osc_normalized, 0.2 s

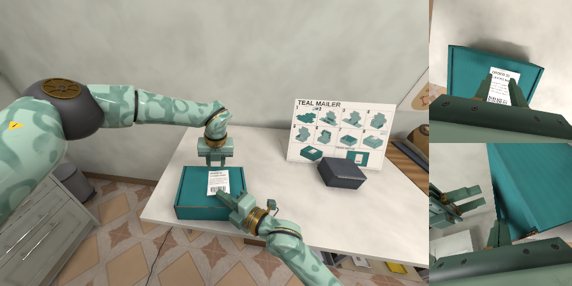R 439 -21 957, 71 67 -21, -15 -15 -98, 0. L 538 -6 988, 10 -1 -100, -1 -100 1, 36. Base. Head 0 38. Camera 150 -1 1395, 79 0 -62, 0 -100 0

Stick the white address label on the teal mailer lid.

[0.000, 0.000, 0.000, 0.000, 0.000, 0.000, 1.00, -0.001, -0.039, -0.142, 0.003, -0.002, 0.000, 0.34, 0.000, 0.000, 0.000, 0.000, 0.000]
